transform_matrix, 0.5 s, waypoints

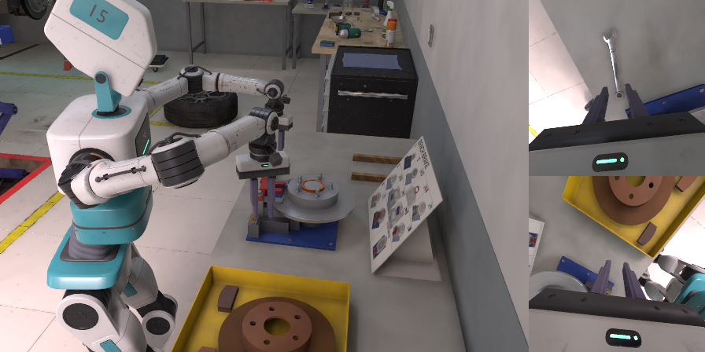R 464 -151 213, 0 0 -100, -98 -17 0, 28. L 535 426 104, 0 0 -100, 89 -46 0, 40. Base. Camera 409 -1257 909, 5 88 -47, 100 -5 0
right matrix: 0.174 -0.985 0.002 0.464 -0.985 -0.174 0.001 -0.151 0.000 -0.002 -1.000 0.213; gripper: 0.028
left matrix: 0.459 0.889 0.003 0.535 0.889 -0.459 0.000 0.426 0.002 0.002 -1.000 0.104; gripper: 0.040
base: 0.000 0.000 0.000

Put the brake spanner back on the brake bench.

done
